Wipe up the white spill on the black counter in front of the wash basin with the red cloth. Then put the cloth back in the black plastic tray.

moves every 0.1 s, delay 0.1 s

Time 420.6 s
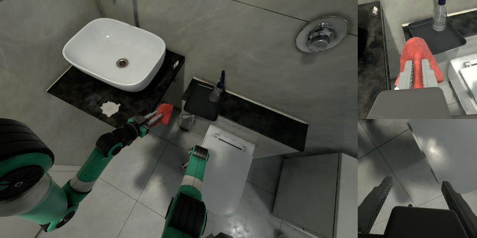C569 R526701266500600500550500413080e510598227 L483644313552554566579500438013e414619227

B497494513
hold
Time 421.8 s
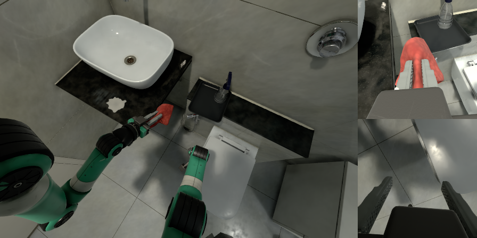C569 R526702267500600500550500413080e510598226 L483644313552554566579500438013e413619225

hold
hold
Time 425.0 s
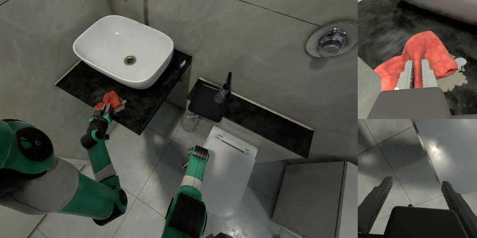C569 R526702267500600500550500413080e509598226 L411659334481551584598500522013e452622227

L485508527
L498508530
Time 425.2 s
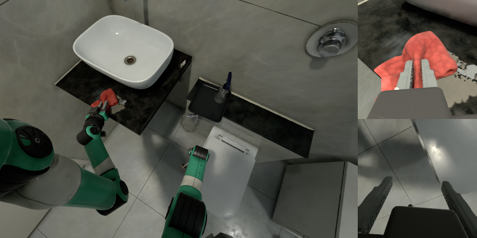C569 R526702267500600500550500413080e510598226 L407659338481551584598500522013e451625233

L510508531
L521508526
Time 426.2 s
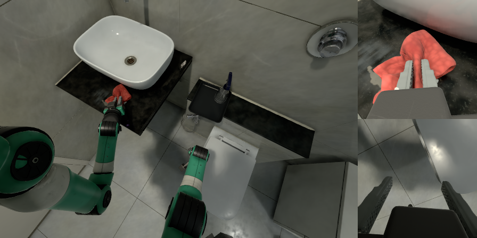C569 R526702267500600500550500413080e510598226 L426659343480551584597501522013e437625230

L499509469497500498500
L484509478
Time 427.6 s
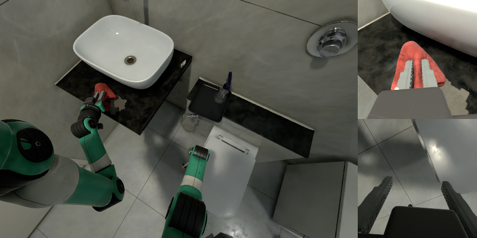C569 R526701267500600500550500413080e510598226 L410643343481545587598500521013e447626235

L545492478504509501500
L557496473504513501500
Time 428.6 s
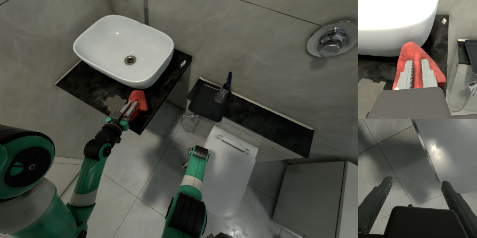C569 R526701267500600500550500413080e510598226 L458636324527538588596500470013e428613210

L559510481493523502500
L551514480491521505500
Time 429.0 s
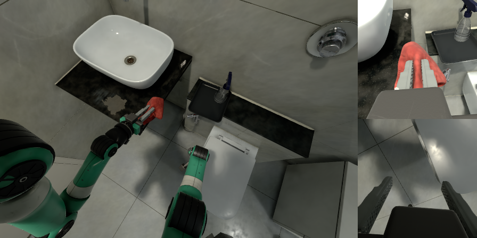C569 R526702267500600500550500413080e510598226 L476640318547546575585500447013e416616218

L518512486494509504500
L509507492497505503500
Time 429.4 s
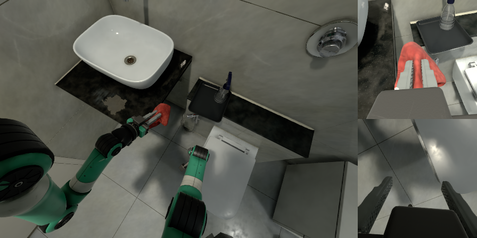C569 R526702267500600500550500413080e510598226 L482643314551553567579500439013e414619224

L501500500500501500500
hold
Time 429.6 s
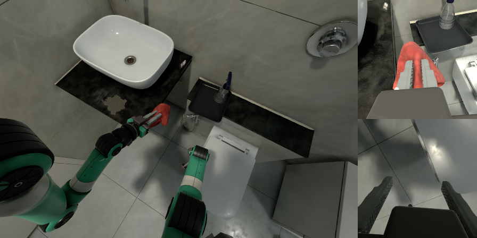C569 R526702267500600500550500413080e510598226 L482644314551554567579500439013e414619225

hold
L501500499
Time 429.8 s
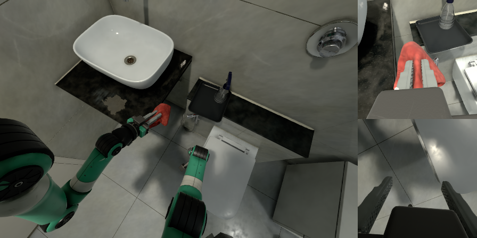C569 R526702267500600500550500413080e510598226 L482644314551554567579500439013e414619225

hold
hold
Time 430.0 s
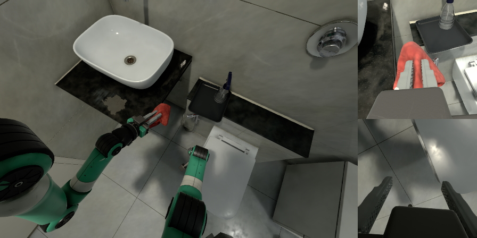C569 R526702267500600500550500413080e510598226 L482644314551554567579500439013e414619225

hold
hold
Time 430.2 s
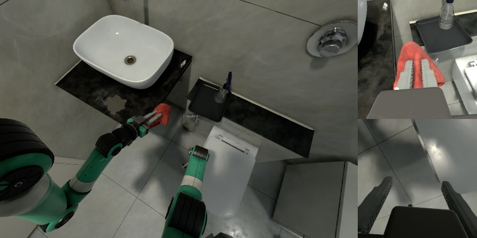C569 R526702267500600500550500413080e510598226 L482644314552553567579500439013e414619225

hold
hold
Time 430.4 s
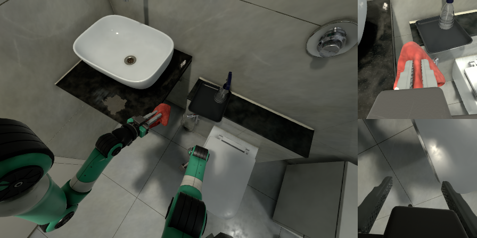C569 R526702267500600500550500413080e510598226 L482644314552553567579500439013e414619225

B500501499
B503505490
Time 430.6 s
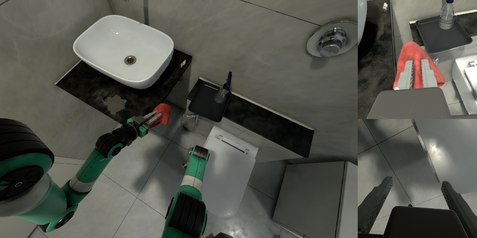C569 R526702267500600500550500413080e510598226 L482644314552554567579500439013e414619225

B508512474
L501499501500501500500 B513519457
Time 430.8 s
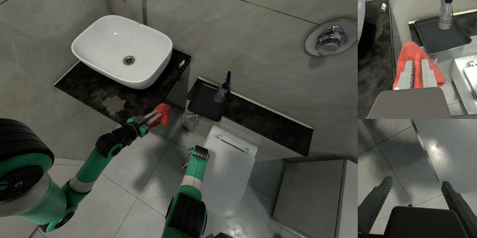C569 R526702266500600500550500413080e510598226 L482644314551554567579500439013e414619224

B517525444
B519529436
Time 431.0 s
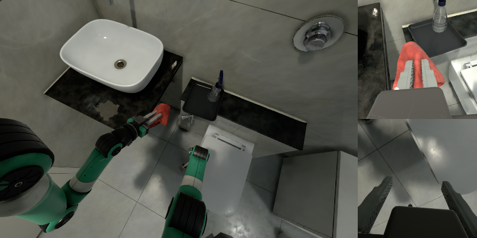C569 R526702267500600500550500413080e509598225 L482643314551554567579500439013e413619222

B519529436
B518526442
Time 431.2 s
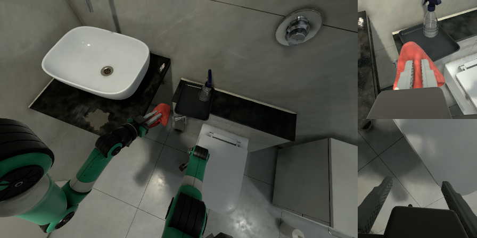C569 R526702267500600500550500413080e509598225 L482643314551554567579500439012e414619221

B514521453
B509514468
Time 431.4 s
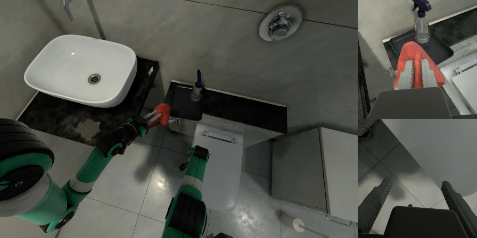C569 R526702267500600500550500413080e509598225 L482643314552554567579500439012e414619222

hold
hold
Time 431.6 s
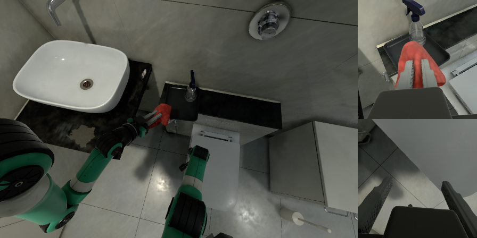C569 R526701267500600500550500413080e510598226 L482643314552554567579500439012e414619224

L501501498
hold
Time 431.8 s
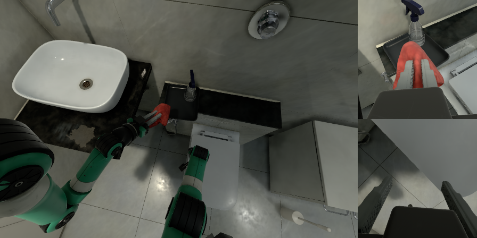C569 R526702267500600500550500413080e510598226 L482643314552554567579500439012e414619225

hold
hold
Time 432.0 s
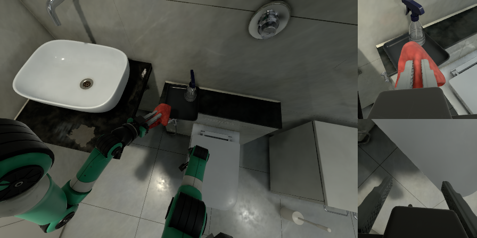C569 R526702267500600500550500413080e510598226 L482644314552554567579500439012e414619225

hold
L500500500
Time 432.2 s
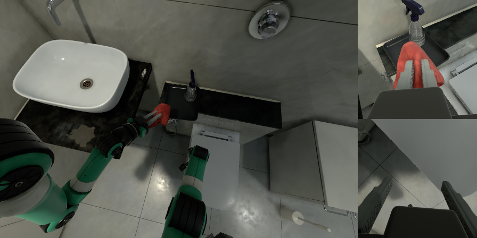C569 R526702267500600500550500413080e510598226 L482644314552554567579500439012e414619225

hold
hold
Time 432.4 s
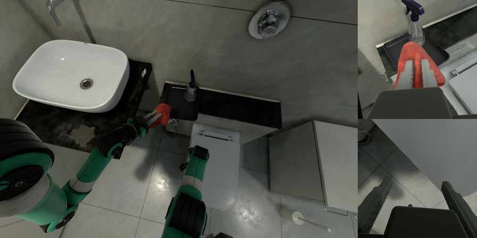C569 R526702267500600500550500413080e510598226 L482644314552554567579500439012e414619225

hold
hold
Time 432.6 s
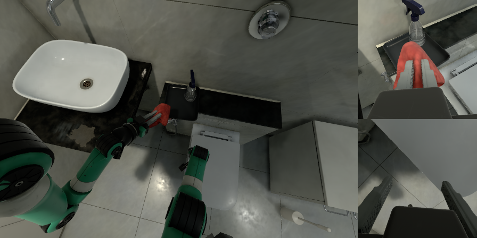C569 R526702267500600500550500413080e510598226 L482644314552554567579500439012e414619224

hold
hold
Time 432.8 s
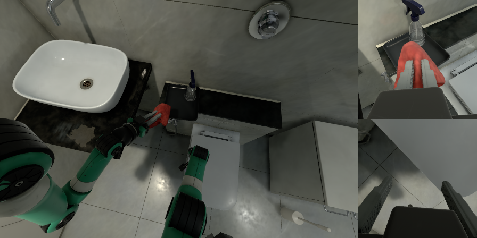C569 R526702267500600500550500413080e510598226 L482644314552554567579500439012e414619224

hold
hold
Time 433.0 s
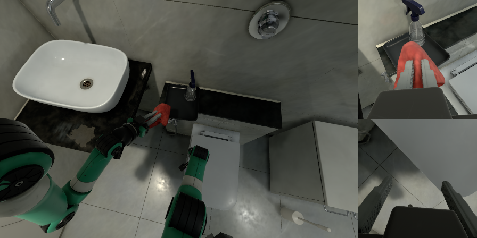C569 R526702267500600500550500413080e510598226 L482644314552554567579500439012e414619224

hold
hold
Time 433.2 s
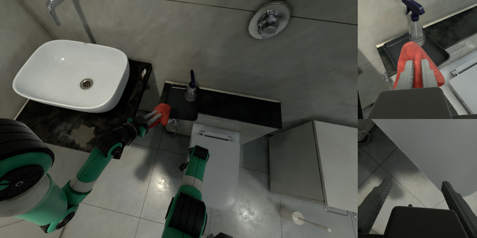C569 R526702267500600500550500413080e510598226 L482644314552554567579500439012e414619224

L504503504
L507508509501501500500
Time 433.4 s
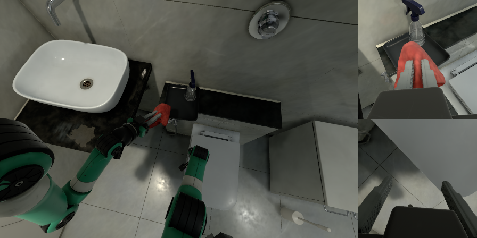C569 R526702267500600500550500413080e510598226 L482644314552554567579500439012e414619224

L515517519502502500500
L522524527502504500500
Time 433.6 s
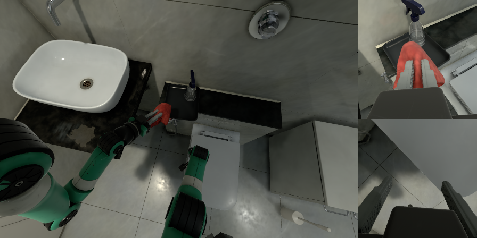C569 R526702267500600500550500413080e510598226 L484645316552553567579501439012e415620226

L528530535503504499500
L531534540502504499500
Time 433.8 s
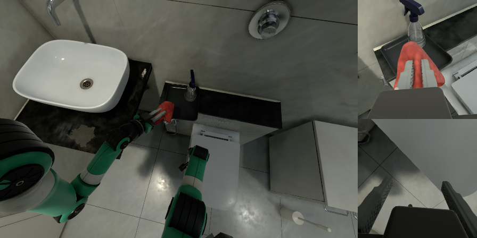C569 R526702267500600500550500413080e510598226 L488650321553552567578501437012e418622229

L531537543501504499500
L531538544499503500500
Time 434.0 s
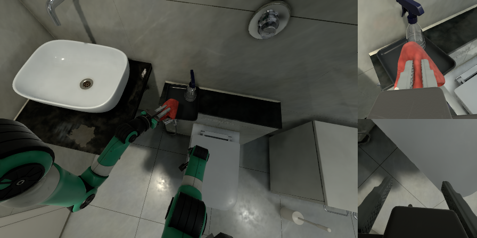C569 R526702267500600500550500413080e510598226 L493656328555551566576502435012e423625235

L531537545497503501500
L530537544496502503500
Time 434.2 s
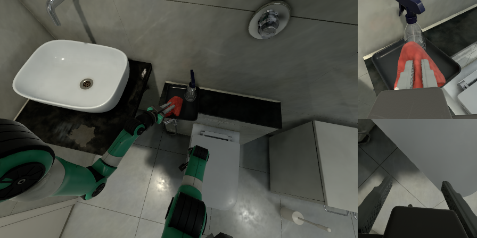C569 R526702267500600500550500413080e510598226 L499663336556551565575501434012e429628243

L527536540495502504500
L522536533495502503500
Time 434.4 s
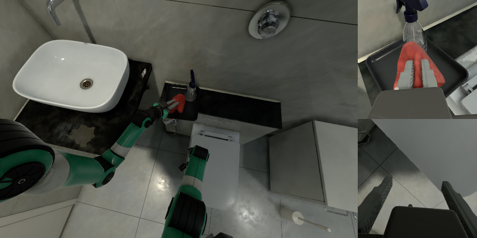C569 R526702267500600500550500413080e510598226 L504669344556553563575501433012e435629251

L514534520
L506533510498501501500
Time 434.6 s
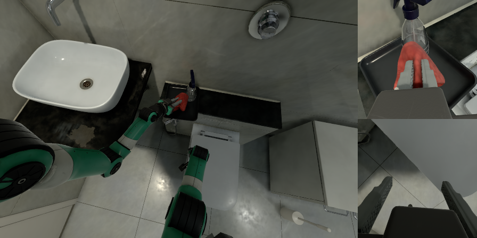C569 R526702267500600500550500413080e510598226 L508675350556556561574500433012e440629259

L501531502
L500531500
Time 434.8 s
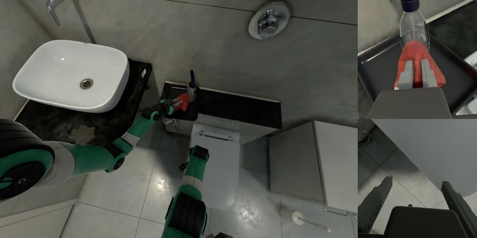C569 R526702267500600500550500413080e510598226 L508681351556557561574500433012e442629263

L501530500
L501529500
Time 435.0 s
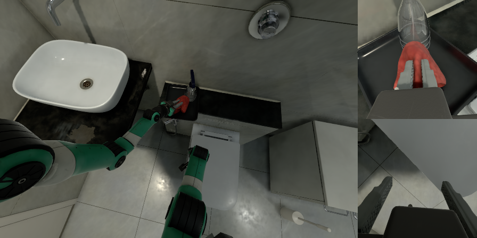C569 R526702267500600500550500413080e510598226 L508687351556557561574500433012e443628265

L501525499
L499521499
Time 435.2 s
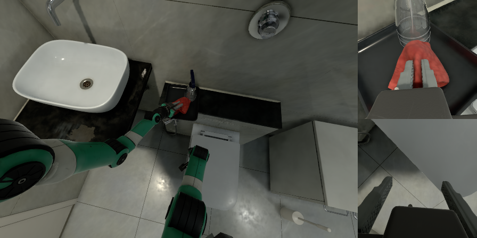C569 R526702267500600500550500413080e510598226 L509692351556557561574500433012e445628267

L499513499
hold
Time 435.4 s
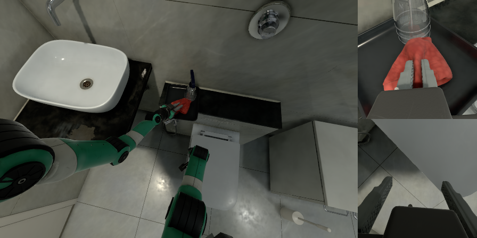C569 R526702267500600500550500413080e510598226 L509695351555557561574500433012e446627269

L500502499499500501500
hold
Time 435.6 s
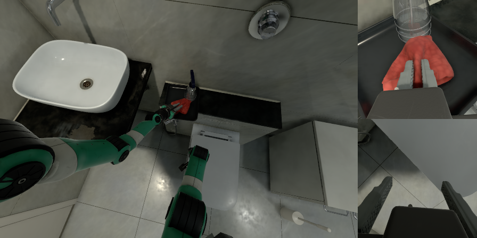C569 R526702267500600500550500413080e510598226 L508696351555557561574500433012e447627270

hold
hold
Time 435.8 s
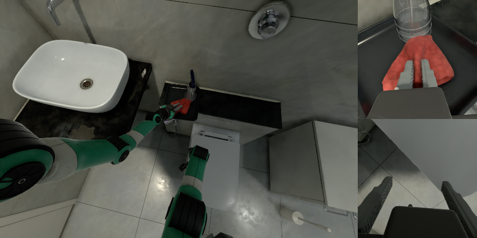C569 R526702267500600500550500413080e510598226 L508696351555557561574500433012e447627270

hold
L500501499500501500500
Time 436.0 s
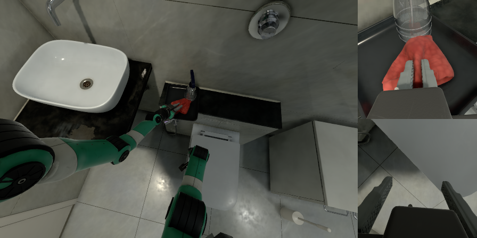C569 R526702267500600500550500413080e510598226 L508696351555557561574500433012e447627270

L500501499500501500538
hold
